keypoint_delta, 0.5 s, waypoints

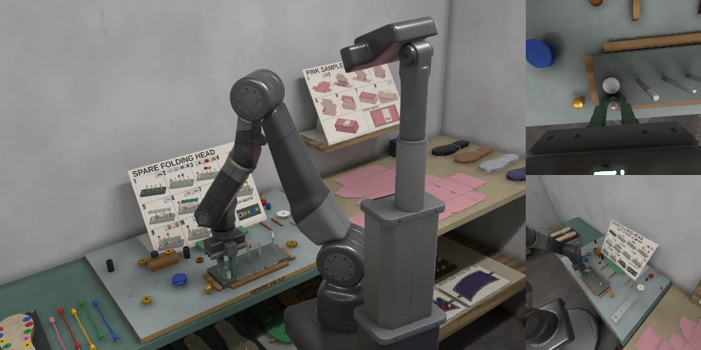R -159 842 1273, 0 100 0, 84 0 54, 23. Base. Camera 1699, -3 39 92, 100 7 0

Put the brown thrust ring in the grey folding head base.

R478463531500501500500501500 B500500500
